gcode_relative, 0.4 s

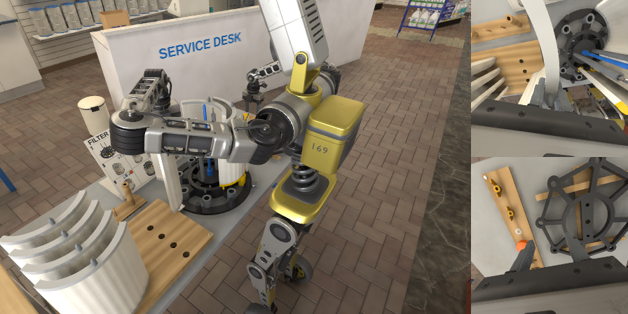R 486 -436 122, 0 0 -100, -100 -1 0, 60. L 430 209 343, 0 0 -100, -40 -92 0, 19. Base. Camera -227 696 887, 46 -62 -63, -81 -59 0

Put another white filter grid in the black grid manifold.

T2 G91 G1 X54.7 Y-48.3 Z-0.5 A0.3 B0.2 C18.3 S0.0
